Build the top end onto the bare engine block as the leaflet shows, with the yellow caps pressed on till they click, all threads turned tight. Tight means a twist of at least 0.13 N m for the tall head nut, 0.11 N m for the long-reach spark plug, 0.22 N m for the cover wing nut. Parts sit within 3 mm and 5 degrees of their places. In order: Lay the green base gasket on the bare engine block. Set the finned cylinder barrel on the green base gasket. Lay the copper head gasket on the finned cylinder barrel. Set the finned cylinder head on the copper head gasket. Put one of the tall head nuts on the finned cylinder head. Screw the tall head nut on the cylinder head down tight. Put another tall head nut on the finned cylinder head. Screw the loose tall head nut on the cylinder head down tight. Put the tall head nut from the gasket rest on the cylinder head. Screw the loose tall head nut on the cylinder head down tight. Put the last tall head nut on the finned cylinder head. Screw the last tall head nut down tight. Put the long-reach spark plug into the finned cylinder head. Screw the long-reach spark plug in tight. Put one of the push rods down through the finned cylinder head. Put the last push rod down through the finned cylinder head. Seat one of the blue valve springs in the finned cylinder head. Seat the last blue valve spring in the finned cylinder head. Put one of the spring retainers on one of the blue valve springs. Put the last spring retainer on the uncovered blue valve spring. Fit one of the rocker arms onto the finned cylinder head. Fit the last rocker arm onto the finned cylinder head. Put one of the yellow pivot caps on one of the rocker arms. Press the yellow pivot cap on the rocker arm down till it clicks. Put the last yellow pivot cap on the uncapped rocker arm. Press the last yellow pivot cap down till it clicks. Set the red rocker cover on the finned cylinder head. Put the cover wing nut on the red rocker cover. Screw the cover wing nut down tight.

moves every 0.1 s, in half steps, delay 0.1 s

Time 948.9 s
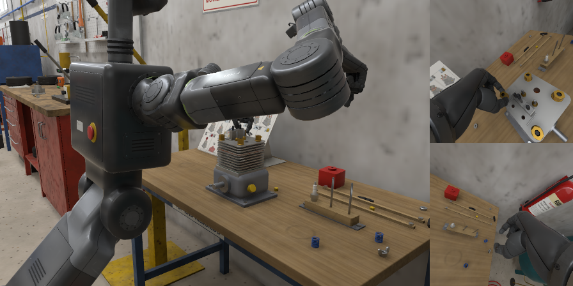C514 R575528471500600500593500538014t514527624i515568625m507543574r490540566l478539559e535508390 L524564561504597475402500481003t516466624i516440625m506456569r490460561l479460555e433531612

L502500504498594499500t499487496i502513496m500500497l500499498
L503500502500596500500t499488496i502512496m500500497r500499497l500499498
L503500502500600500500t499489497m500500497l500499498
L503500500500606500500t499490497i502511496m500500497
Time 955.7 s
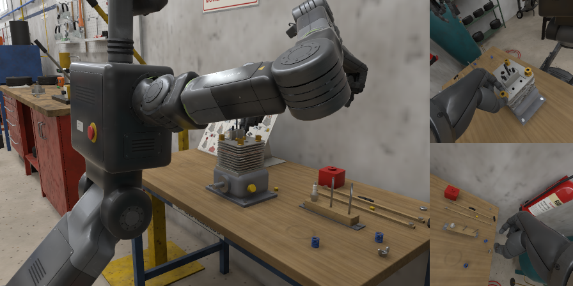C514 R575528471500600499593500538014t514527624i515568625m507543574r490540566l478539559e535508390 L524564561475597492472501596003t515465624i517439625m507455563r490458556l478458551e458534599

L499496502500492500500t501500500i499500500r500501500
L498496503500452500500t501501500i500499500r500501500
L495496506501408498500t500501500i500498500e411506556
L492496507501388498500t500502500i501498500e393498560
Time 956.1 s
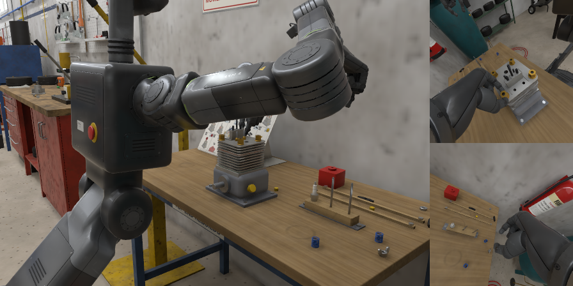C514 R575528471500600500593500538014t514527624i515568625m507543574r490540566l478539559e535508390 L525564562479597486444499583007t515467624i516436625m507455563r490458556l478458551e450535604

L490496503498388499500t500503500i500498500e401488549
L491498498498396499500
L494498498498402499500m500500501l500500501
L494498498498406499500t500503500m500501505r500501504l501502503e466492512
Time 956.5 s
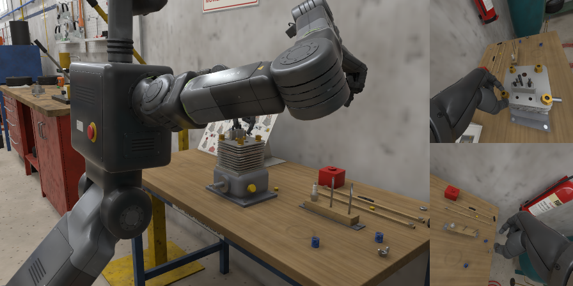C514 R575528471500600500593500538014t514527624i515568625m507543574r490540566l478539559e535508390 L524564562492597476405500531010t515470624i516434625m507455563r490458556l478458551e436532611

L494498498498406499500m499500506l501502505e493528500
L496498499500404500500i499500500m499500506r500501507l500501503e525564484
L494498501500394500500t500496500i500504500m499501507r500500507l500501506e554566471
L496498499500384500500
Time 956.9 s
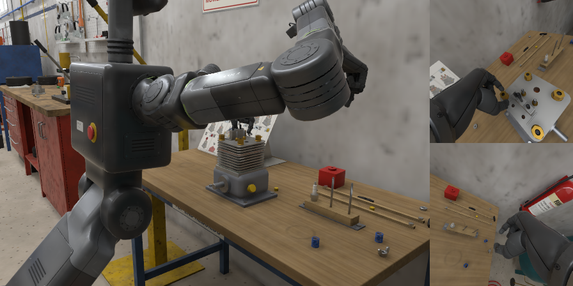C514 R575528471500600500593500538014t514527624i515568625m507543574r490540566l478539559e535508390 L524564562511597477410500457011t515472624i516434626m506456571r490460563l478460556e436540610

L497498498500402500500i500505500l501501504
L498498499501446498500t499500500i500502500
L498502503502508501500t500494499i500507498m500499499r500500499l501500499
L498504506500566503500t501488497i501512496m501500497r500500497l500500497
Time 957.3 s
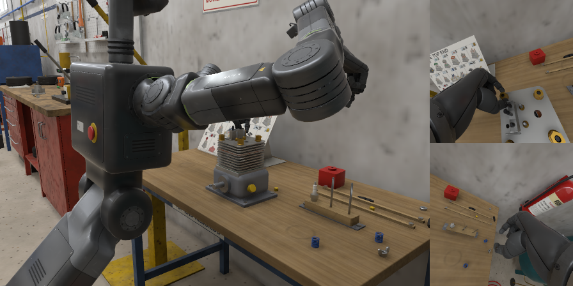C514 R575528470500600500593500538014t514527624i515568625m507543574r490540566l478539559e535508390 L524564561521596484436501423007t515469624i516438626m506457574r490459566l479461560e446542605

L500502507500600503500t502484495i502515494l501500497
L501500506500610500500t501485495m500500497r500500497l501500497e435488526
L502500504500608500500t499484495i503515495m500500497r500500497
L502498504498604499500i503516495m500500497l500500498
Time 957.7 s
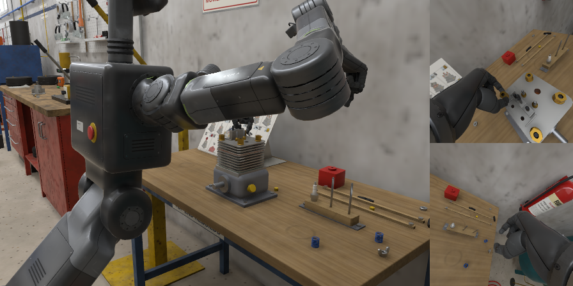C514 R575528471500600500593500538014t514527624i515568625m507543574r490540566l478539559e535508390 L524564561505597476402500478003t517467624i516440625m506457571r490460563l479461556e435541610

L503498502498602499500t498485495m500500497r500500497l500500498
L503500502498604499500m500500497l500500498
L503500502498606499500t499488496i502514495m500500497r500499497l500499498
L503500500497612500500t498489497i501513496m500500497r500499497l500499498
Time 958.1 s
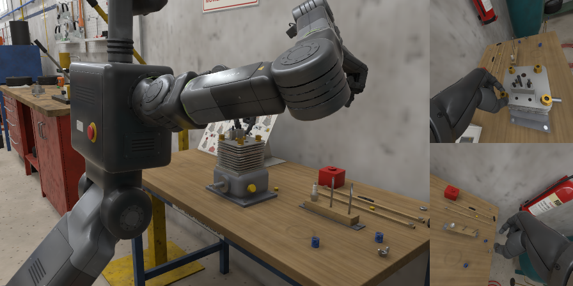C514 R575528471500600500593500538014t514527624i515568625m507543574r490540566l478539559e535508390 L524564561488597478412500548003t516466624i517440625m507456567r490460560l479461553e438541609

L501500498499616502500t498491497i501511496m500500497e604478448
L501498498498592499500m500499498r500499498l500499499
L499498502498546499500t498492498i501510497
L498498503498514499500m500499499r499499499l500499499
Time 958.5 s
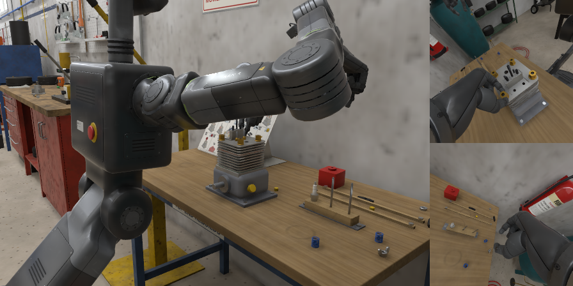C514 R575528470500600500593500538014t514527624i515568625m507543574r490540566l478539559e535508390 L524564561476597490461501592004t516467624i516440625m507456563r490458557l478459552e455538600

Lt499489496i502512496r499499499
Lt499490497
Lt499494498i501508497
Lt500499500i500502500
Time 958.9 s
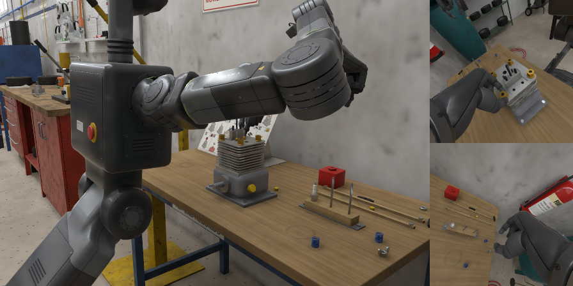C514 R575528471500600500593500538014t514527624i515568625m507543574r490540566l478539559e535508390 L524564561476597490463501593004t516466624i516439625m507455563r490457556l478459551e456538599

L498496503500490500500t500501500i499499500
L496496505502448501500t500502500i499499500e452500531
L495498506500408500500t500502500i499499500
L491496506500390497500t500503500i500498500
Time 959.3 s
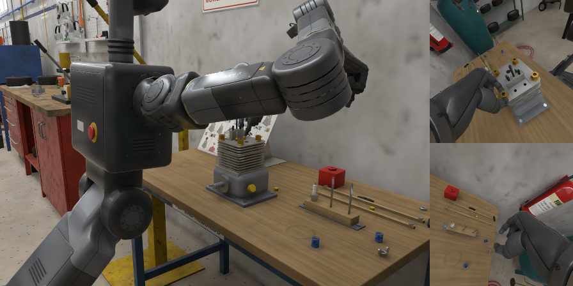C514 R575528471500600500593500538014t514527624i515568625m507543574r490540566l478539559e535508390 L525564562478597486443499582007t516468624i515436626m507455563r490457556l478459551e453538602

L490498503500390497500t500504500i500497499
L493496500498396499500i500497499
L494498498498402499500m500500501r500501501l500500501e458496516
L495498496500400500500t500501500i500499500m500501505r501503503l500500503e486534499
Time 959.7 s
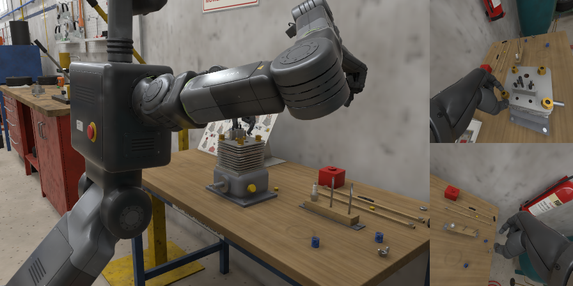C514 R575528471500600500593500538014t514527624i515568625m507543574r490540566l478539559e534508390 L524564562495597475402500522013t515472624i515433625m507455563r490457556l478459551e435538610

L494498498500394500500t500501500m500502507r500502506l500501503e519556482
L494496498498384499500t500497500i500502500m499501510r500501509l501502508
L496498499498380499500t500496500i500504500
L496498499500392500500
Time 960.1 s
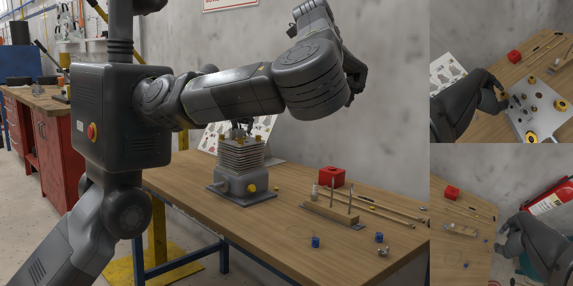C514 R575528471500600500593500538014t514527624i515568625m507543574r490540566l478539559e535508390 L524564561514597478414500449011t515471624i515433625m506457572r490460564l478461557e437545608

L497500498502434501500t499497500i500504500
L499500502502490501500i500504500
L498502506500552503500t500501500i499500500
L498502509500594503500t501496499i501503499m500500499r500500499l500500499
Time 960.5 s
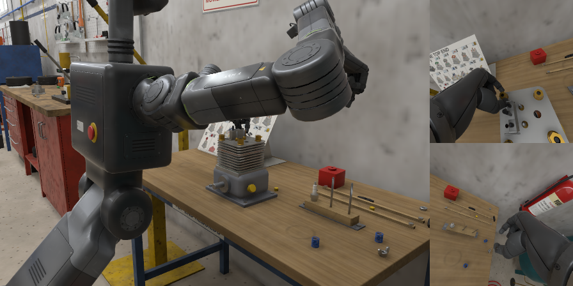C514 R575528470500600500593500538014t514527624i515568625m507543574r490540566l478539559e535508390 L524564561520597484435501424006t515469624i515438625m506457574r490460566l479461560e447546603

L500500507500610500500t501489497i501509497m500500497r500500497l500500497
L502498504498612499500t501483495i502515495l501500497e450484523
L504498501498610499500t501485495i502514495m500500497r500500497
L507496498498606499500t502486496i503516495m500500497r500500497l501499498
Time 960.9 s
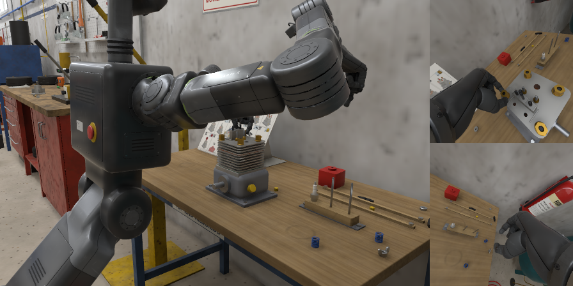C514 R575528471500600499593500538014t514527624i515568625m507543574r490540566l478539559e535508390 L524565562502597475401499489003t515465623i515439625m506457572r490460563l479461557e434545609

L504496495498604499500m500500497l501500498
L502498494498608499500m500500497r500500497l500500498
L500498493498612499500m500500497r500500497l500500498
L499498492498616499500e598478453
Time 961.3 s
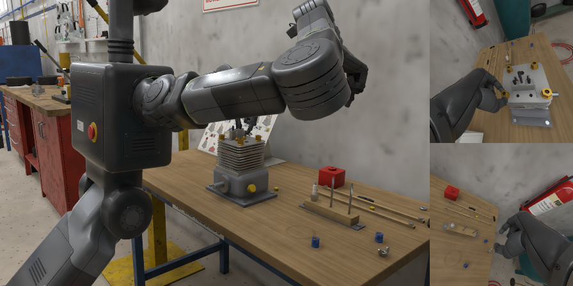C514 R575528471500600499593500538014t514527624i515568625m507543574r490540566l478539559e535508390 L525565562485597479419500559002t514465624i516439625m506456568r490460560l479460555e441544607

L498496493500596500500t503488496i502514495m500500497r500499497l500499498
L495496496500552500500i502513495m500500497l500499498
L491498498500516500500t504488496
Li501511496m500499498r500499499l500499499
